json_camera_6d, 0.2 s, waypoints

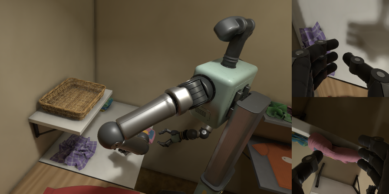R 111 306 1452, -90 20 38, -4 85 -53, 58, tips 0 -38 145, 23 37 147, 0 37 146, -23 36 147. L -163 312 1192, -61 38 70, 52 86 -1, 7, tips 0 13 145, 23 -12 147, 0 -12 147, -23 -12 147. Base. Camera 1833, 13 -84 -53
{"right": {"position": [0.111, 0.306, 1.452], "rotation": [0.428, 0.490, 0.759, -0.036, 0.849, -0.527], "gripper": 0.058, "thumb": [0.000, -0.038, 0.145], "index": [0.023, 0.037, 0.147], "middle": [0.000, 0.037, 0.146], "ring": [-0.023, 0.036, 0.147]}, "left": {"position": [-0.163, 0.312, 1.192], "rotation": [0.600, -0.357, 0.716, 0.518, 0.855, -0.007], "gripper": 0.007, "thumb": [0.000, 0.013, 0.145], "index": [0.023, -0.012, 0.147], "middle": [0.000, -0.012, 0.147], "ring": [-0.023, -0.012, 0.147]}, "base": [0.000, 0.000, 0.000]}

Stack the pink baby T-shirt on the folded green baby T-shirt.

{"right": {"position": [0.110, 0.307, 1.451], "rotation": [0.405, 0.067, 0.912, 0.156, 0.978, -0.141], "gripper": 0.058, "thumb": [0.000, -0.039, 0.145], "index": [0.023, 0.036, 0.147], "middle": [0.000, 0.036, 0.147], "ring": [-0.023, 0.036, 0.147]}, "left": {"position": [-0.163, 0.312, 1.192], "rotation": [0.601, -0.356, 0.715, 0.516, 0.856, -0.008], "gripper": 0.007, "thumb": [0.000, 0.014, 0.145], "index": [0.023, -0.012, 0.147], "middle": [0.000, -0.012, 0.147], "ring": [-0.023, -0.012, 0.147]}, "base": [0.000, 0.000, -0.001]}
